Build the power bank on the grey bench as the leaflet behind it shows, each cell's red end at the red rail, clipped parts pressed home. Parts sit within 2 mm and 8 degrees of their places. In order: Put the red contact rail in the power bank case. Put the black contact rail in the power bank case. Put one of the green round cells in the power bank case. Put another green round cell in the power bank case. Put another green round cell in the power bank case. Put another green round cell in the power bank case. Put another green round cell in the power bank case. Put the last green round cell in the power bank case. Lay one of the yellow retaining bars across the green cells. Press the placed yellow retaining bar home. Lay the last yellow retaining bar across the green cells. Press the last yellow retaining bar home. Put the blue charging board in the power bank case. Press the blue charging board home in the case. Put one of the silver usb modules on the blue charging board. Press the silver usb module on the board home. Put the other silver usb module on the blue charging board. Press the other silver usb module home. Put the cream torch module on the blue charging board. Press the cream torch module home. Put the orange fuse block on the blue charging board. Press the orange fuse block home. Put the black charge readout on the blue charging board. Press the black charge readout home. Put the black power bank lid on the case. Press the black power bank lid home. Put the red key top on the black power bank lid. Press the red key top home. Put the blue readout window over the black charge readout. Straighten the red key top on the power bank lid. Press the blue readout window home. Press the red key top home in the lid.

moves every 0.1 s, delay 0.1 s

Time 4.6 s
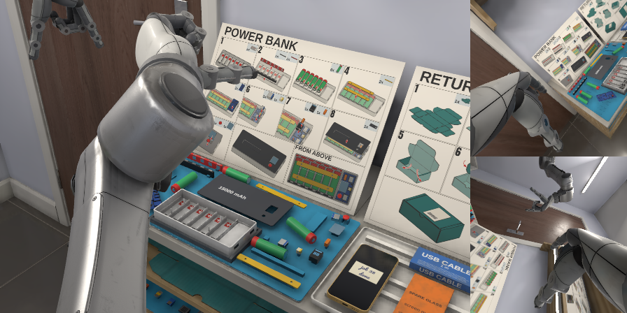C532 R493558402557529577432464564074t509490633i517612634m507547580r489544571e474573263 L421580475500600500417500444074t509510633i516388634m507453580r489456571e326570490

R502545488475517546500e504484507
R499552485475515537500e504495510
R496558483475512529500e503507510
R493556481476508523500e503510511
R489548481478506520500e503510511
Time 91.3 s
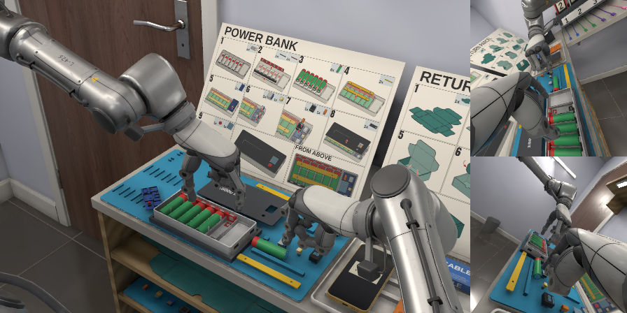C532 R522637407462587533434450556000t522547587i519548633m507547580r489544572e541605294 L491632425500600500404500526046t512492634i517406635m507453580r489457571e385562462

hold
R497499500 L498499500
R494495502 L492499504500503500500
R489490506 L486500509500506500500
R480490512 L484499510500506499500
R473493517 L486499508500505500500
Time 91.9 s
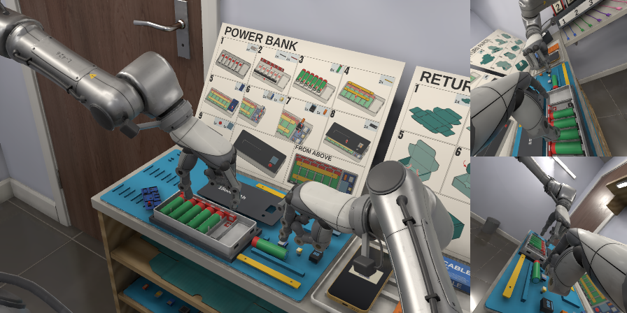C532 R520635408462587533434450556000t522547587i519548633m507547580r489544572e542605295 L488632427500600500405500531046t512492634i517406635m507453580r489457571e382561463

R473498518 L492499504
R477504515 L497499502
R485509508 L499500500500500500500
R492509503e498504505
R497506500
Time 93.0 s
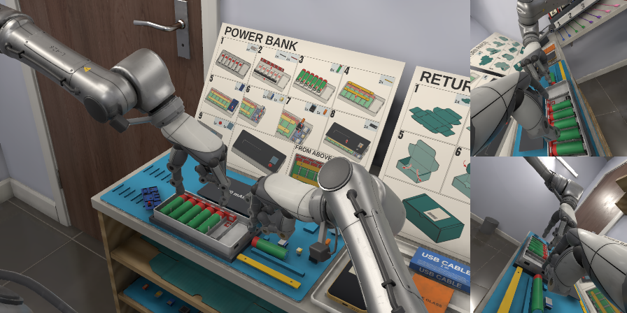C532 R508638416462587533434450556000t522547587i519548633m507547580r489544572e540608301 L484632430500600500406500535046t512492634i517406635m507453580r489457571e379559463

R499505500
R499503500
R499502500
R499501499
hold
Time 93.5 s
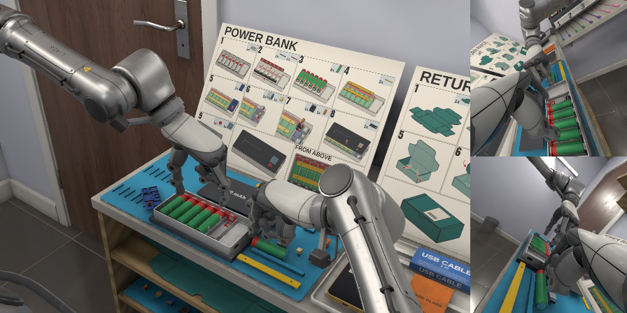C532 R508641416462587533434450556000t522547587i519548633m507547580r489544572e539609301 L485632430500600500406500535046t512492634i517406635m507453580r489457571e379559463

R500499499
R501499498
R503499497i499502501
R504499496
R505500495i499504501
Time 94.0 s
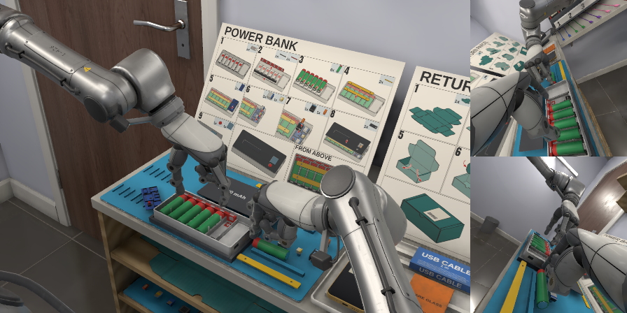C532 R509641415462587533434450556000t522547587i519549633m507547580r489544572e539609300 L484632430500600500406500535046t512492634i517406635m507453580r489457571e379559463

R506500495i499504501
R506499495i499504501
R505499496i499505501
R504500497
R502500498i499505501
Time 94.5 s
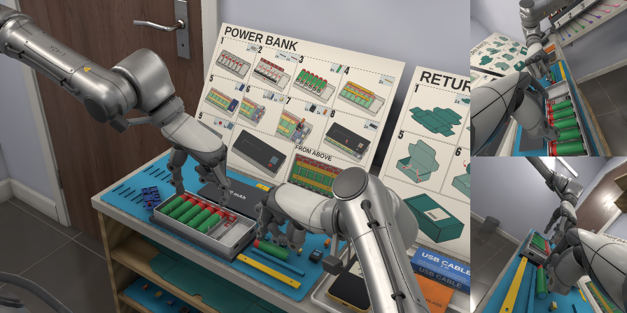C532 R512641413462587533434450556000t522548587i519551634m507547580r489544572e540609299 L484632430500600500406500535046t512492634i517406635m507453580r489457571e379559463

hold
R499499499i499505501
R499498500
R498496500
R498491500
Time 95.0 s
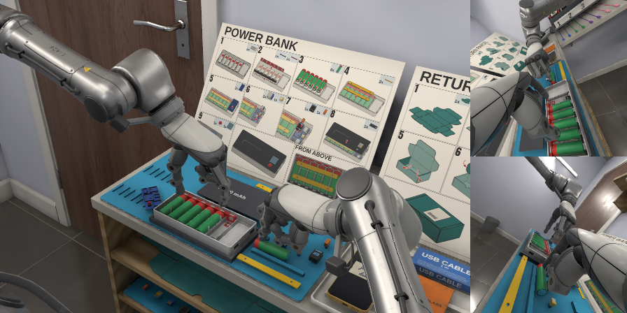C532 R513641413462587533434450556000t522548587i518553635m507547580r489544572e540609298 L485632430500600500406500535046t512492634i517406635m507453580r489457571e379559463

R499487500i500502501
R499490500i500501500
Ri500499500
R499498499
hold
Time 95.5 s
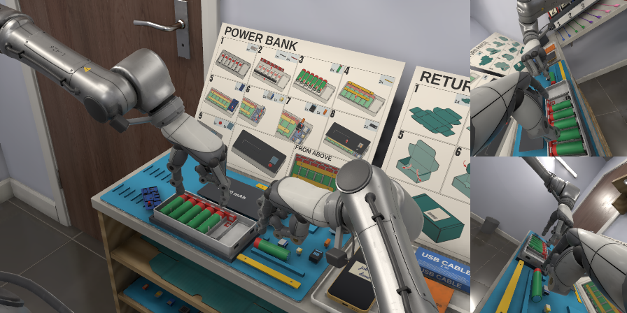C532 R513638413462587533434450556000t523548587i518553635m507547580r489544572e540607298 L485632430500600500406500535046t512492634i517406635m507453580r489457571e379559463

hold
hold
R495500501
R492500503
R491500504
R491501504
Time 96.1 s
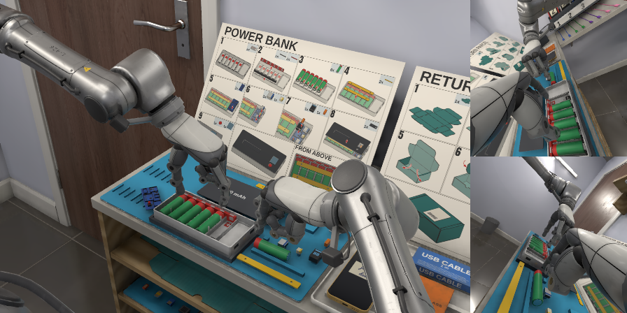C532 R511638414462587532434450556000t523548587i519552635m507547580r489544572e540608299 L485632430500600500406500535046t512492634i517406635m507453580r489457571e379559463

R493502503
R495503502
R498504500
R499506499
R499506499
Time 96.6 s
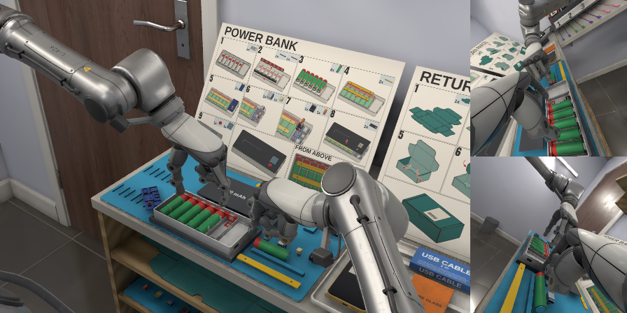C532 R509640415462587532434450556000t523548587i519552635m507547580r489544572e539609300 L484632430500600500406500535046t512492634i517406635m507453580r489457571e379559463

R499505500e500500503
R499503500
R499502500
R499501499
R499501499
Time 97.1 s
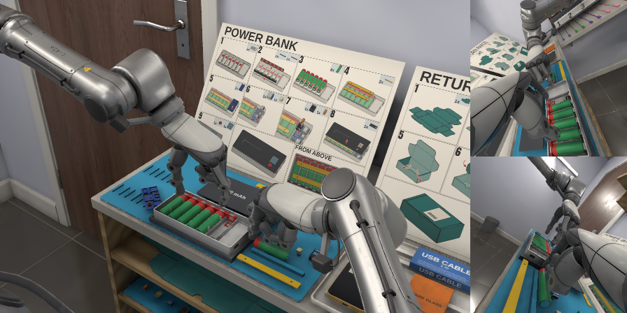C532 R509643415462587532434450556000t523548587i519552635m507547580r489544572e539610300 L485632430500600500406500535046t512492634i517406635m507453580r489457571e379559463

R500500499
R501499498
R503499497
R505499496
R506499495
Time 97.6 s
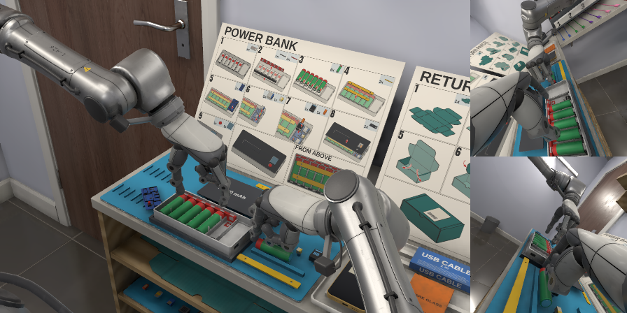C532 R510643414462587533434450556000t523548587i518552635m507547580r489544572e539610299 L484632430500600500406500535046t512492634i517406635m507453580r489457571e379559463

R505499495
R503499496
R502499498
R501499499
hold
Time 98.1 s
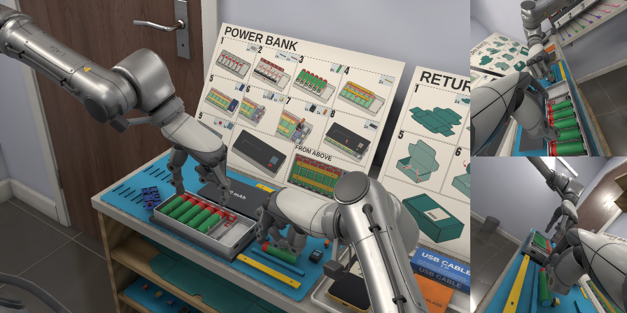C532 R512643412462587533434450556000t523548587i518552635m507547580r489544572e539609298 L484632430500600500406500535046t512492634i517406635m507453580r489457571e379559463

R498498500
R497496500
R497492501
R498489501
R499487500
R499487499
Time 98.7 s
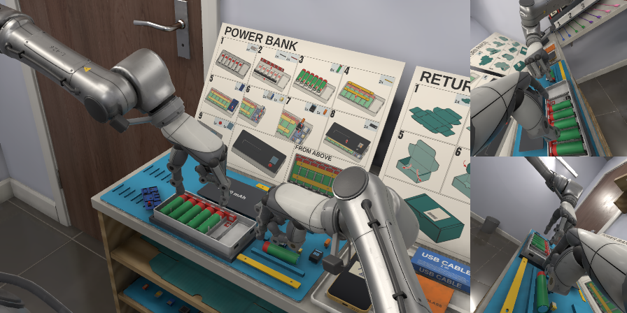C532 R512641413462587533434450556000t523548587i519552635m507547580r489544572e540608298 L485632430500600500406500535046t512492634i517406635m507453580r489457571e379559463

R499491499
hold
hold
hold
R506498497499504499500e500501503 L506498495500501500500t500501500i500498500e510497498
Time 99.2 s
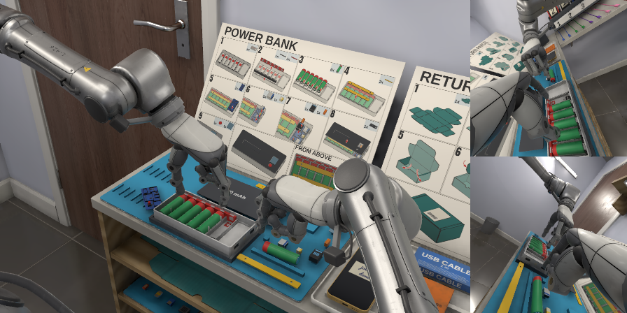C532 R512637413462587533434450556000t523548587i519552635m507547580r489544572e541607298 L485632430500600500406500535046t512492634i517406635m507453580r489457571e379559463

R513496495498508498500e505490490 L514497489500502500500e519497496
R521494492497512497500 L524496483500503500500e528499494
R528492490496516496500e505488491 L531496478500504499500e536501491
R535491487494521495500e508478475 L538496474500505499500
R540491486493524494500e511469473 L541497472500506499500
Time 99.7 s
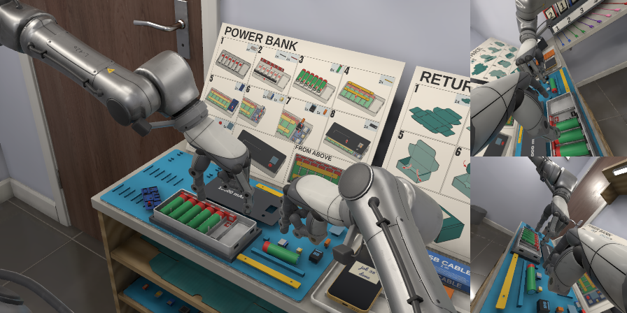C532 R523635410473590533445457572000t523548587i519552635m507547580r489544572e543602291 L497631422500600500408500540048t511493634i517405635m507453580r489457571e390558461

R541490486493524495500e508471478 L541499472500506499500
R537490488493522496500 L539503474500505499500
R531492491494519497500 L531511479500504499500
R525493493495515498500 L522515485500503499500
R517495495496511498500 L511516492
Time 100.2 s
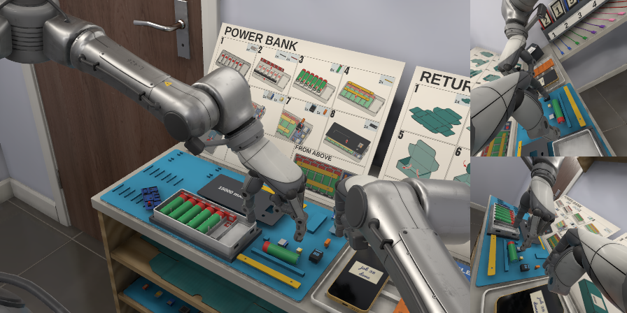C532 R543631404491595529473470591000t523548587i519552635m507547580r489544572e546588280 L516633410500600499412500548048t511493634i517405635m507453580r489457571e413561451

R511496496498507498500 L503513497
R504498498499504499500 L499507500
L498502499500500499500
R499499500
hold
